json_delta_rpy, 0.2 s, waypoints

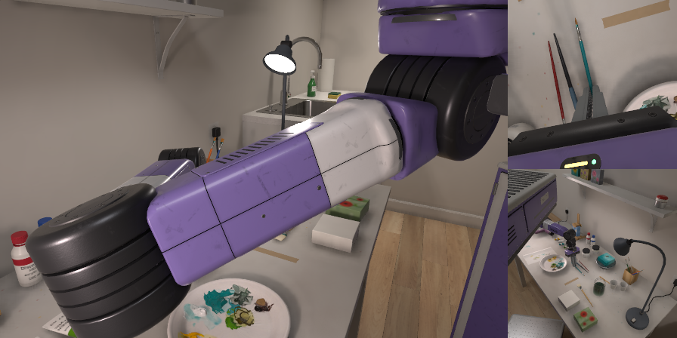R 536 -311 16, -18 -19 -97, -69 72 -1, 5. Camera 641 320 481, -30 -89 -35, -95 31 1

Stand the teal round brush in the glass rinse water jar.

{"arm": {"position": {"x": -0.8, "y": -1.4, "z": 20.6}, "rotation": {"roll": 0.3, "pitch": -0.2, "yaw": -0.5}, "grip": 0.00}}
